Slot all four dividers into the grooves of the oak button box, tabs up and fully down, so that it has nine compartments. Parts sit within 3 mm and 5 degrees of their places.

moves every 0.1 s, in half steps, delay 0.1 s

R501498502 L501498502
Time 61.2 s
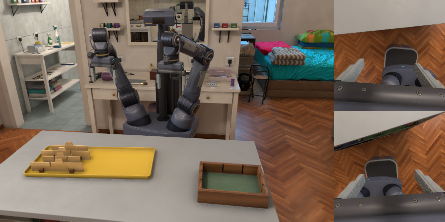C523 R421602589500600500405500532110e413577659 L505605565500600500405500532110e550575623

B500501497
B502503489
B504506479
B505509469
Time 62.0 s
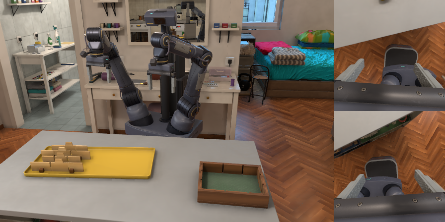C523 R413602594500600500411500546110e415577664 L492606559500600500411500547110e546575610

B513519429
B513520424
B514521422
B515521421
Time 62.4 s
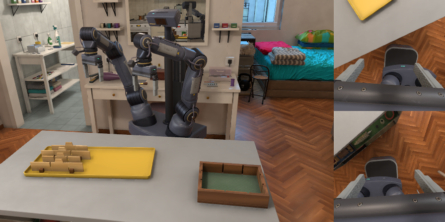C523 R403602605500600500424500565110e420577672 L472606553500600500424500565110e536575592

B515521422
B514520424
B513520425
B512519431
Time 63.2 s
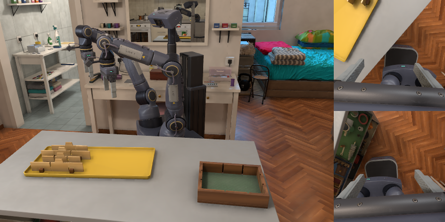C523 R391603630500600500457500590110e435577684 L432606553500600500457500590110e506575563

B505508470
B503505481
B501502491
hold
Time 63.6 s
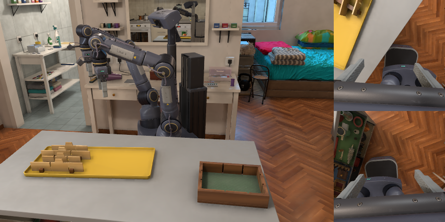C523 R390602635500600500465500594110e439577686 L425606556500600500465500594110e498575558

hold
hold
hold
R503494501 L503494501
R503486501e500488500 L503486501e500488500
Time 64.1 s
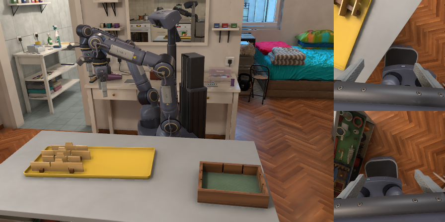C523 R390602636500600500465500594110e439577687 L425605556500600500465500594110e498575558

R501476502e500474500 L501476502e500474500
R501466502e501464502 L501466502e500464500
R503458501e499462498 L501458502e497462499
R503448501e497460495 L503450501e496460500
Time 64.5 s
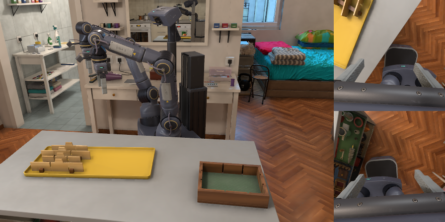C523 R390599636500600500465500594110e439572686 L425602556500600500465500594110e498571558

R501448502e504458491 L503450501e496460500
R501454502e502458496 L501454502e496458500
R503458501e498458501 L501458502e498458501
R503460501e498460501 L501460502e500460500
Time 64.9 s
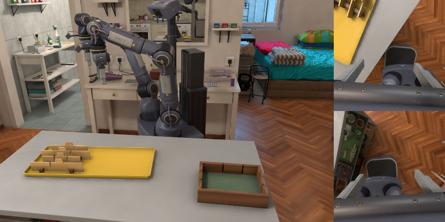C523 R390587636500600500465500594110e439563685 L425590556500600500465500594110e497562558

R501456502e501458497 L503456501e500458500
R501456502e502458496 L503456501e498458501
R503458501e498460501 L503456501e500458500
R503458501e500460500 L503458501e499460498
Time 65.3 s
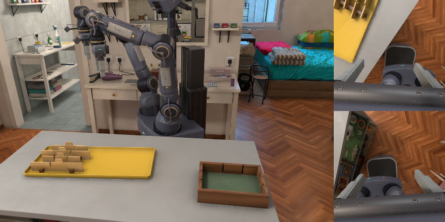C523 R390578636500600500465500594110e439554685 L425581556500600500465500594110e497553558

R501460502e498460501 L503460501e500460500
R503458501e500460500 L501458502e498460501
R503456501e501458497 L501456502e497458499
R503456501e500458500 L503458501e500458500
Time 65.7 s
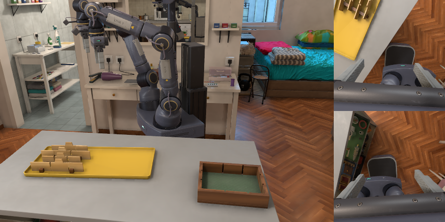C523 R390569636500600500465500594110e439545685 L425572556500600500465500594110e497544558

R503458501e497460502 L503458501e500458500
R501458502e500458500 L501456502e498458501
R501456502e498458501 L501456502e498458501
R503456501e498458501 L503458501e500458500
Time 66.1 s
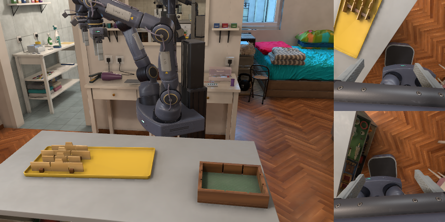C523 R390560636500600500465500594110e439535685 L425563556500600500465500594110e497535558

R503458501e500458500 L503458501e500458500
R503460501e497460502 L503460501e500460500
R501466502e497462507 L501466502e502460499
R502476503e500466507 L501474502e503466498
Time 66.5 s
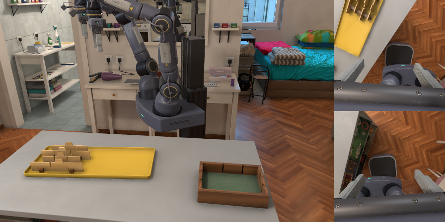C523 R390551635500600500465500594110e439526686 L425554556500600500465500594110e497525558

R503486501e502480503 L504486502e502480499
hold
hold
hold
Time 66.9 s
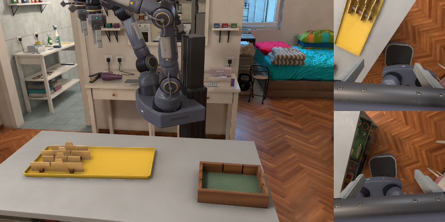C523 R390548635500600500465500594110e439521687 L425551556500600500465500594110e498520558

hold
L494510487500504500460
L486528471500506500460
L477546453500508500460
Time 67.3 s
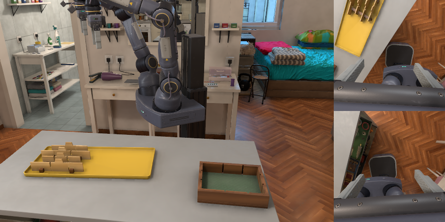C523 R390548635500600500465500594110e439522687 L424552554500600500466500594110e498521558

L473558439500510500500
L469566432500510500460
L468572430498510501460
L466574431498512501460
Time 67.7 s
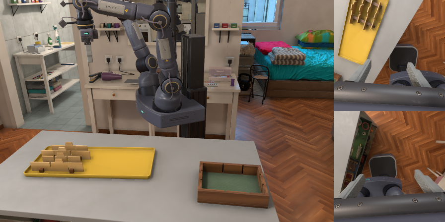C523 R390548635500600500465500594110e439522687 L417566541501600501473500596072e493522556

L468576430498512501460
L469574432499510503461
L467576433499510503500
L469578435500510500500
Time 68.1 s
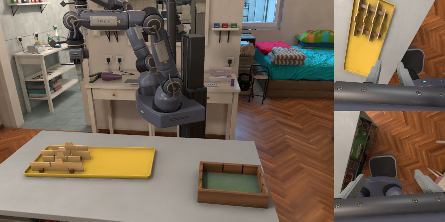C523 R390548635500600500465500594110e439522687 L410583525500600500482500598027e485525551

L470580436500510500500
L470582436498510501500
L471582438498512501500
L472586440498512501500
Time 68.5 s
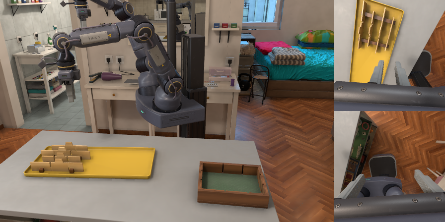C523 R390548635500600500465500594110e439522687 L403601511501600500489500599024e475533544

L471588443499510503500
L474586448499510503500
R502498503 L475586449498510501500
L477584456498510501500
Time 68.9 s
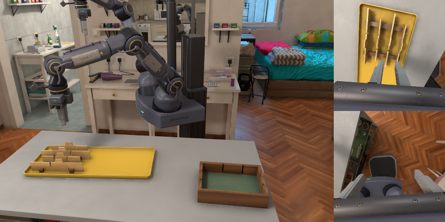C523 R390547635500600500465500594110e439522687 L396621499500600500498500600024e465544537

L481576462498510501500
L486562471500510500500
L491540482500508500500
L496520493
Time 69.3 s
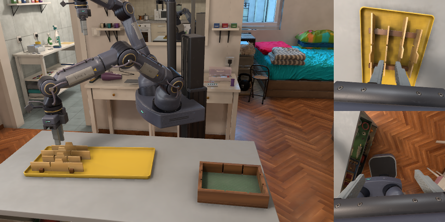C523 R390547635500600500465500594110e439522687 L392636491501600501505499600024e457556531

L500504500498502501500
hold
hold
hold
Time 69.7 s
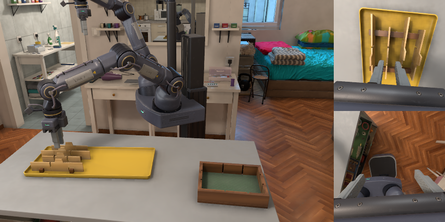C523 R390547635500600500465500594110e439522687 L392638490501600500507500600024e456558530

hold
L501496502
L502494503
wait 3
L502514496
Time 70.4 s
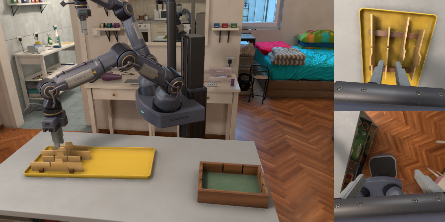C523 R390547635500600500465500594110e439522687 L392637490500600500507500600024e456558530

L502530492
L502548492
L502558499
L501552502
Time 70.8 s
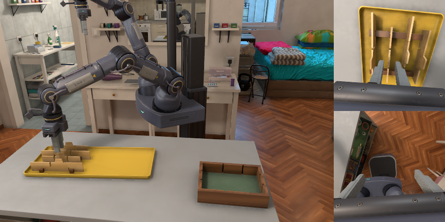C523 R390547635500600500465500594110e439522687 L392644489501600500507500600024e455561529

L502540503
L503520501
L503506501
hold
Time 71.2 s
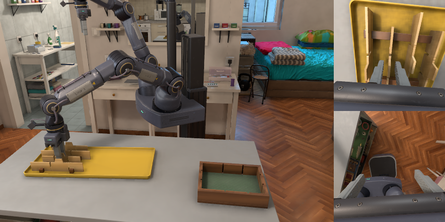C523 R390547635500600500465500594110e439522687 L392653489501600500507500600024e454565528

hold
L501498502500498500476
hold
hold
hold
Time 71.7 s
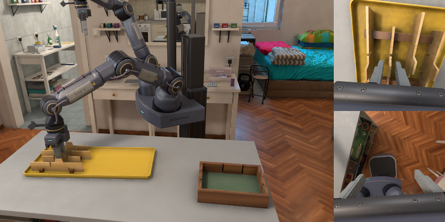C523 R390547635500600500465500594110e439522687 L392653489501600500506500600024e454565528

hold
hold
hold
hold
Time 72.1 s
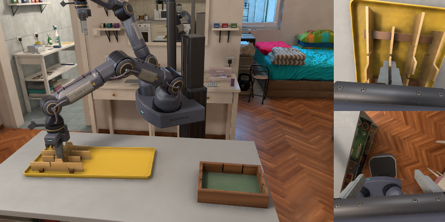C523 R390547635500600500465500594110e439522687 L392653489501600500506500600003e454565528

L501476502
L502452503
L506426501
L518414498
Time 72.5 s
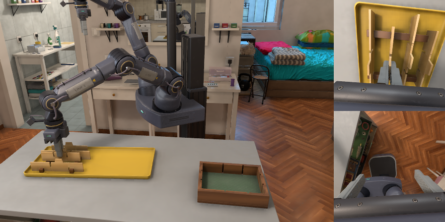C523 R390547635500600500465500594110e439522687 L392648489500600500506500600003e455563528

L549424491500494500500
L580442485500486500500
L599466481500480500500
L608478477500476500500
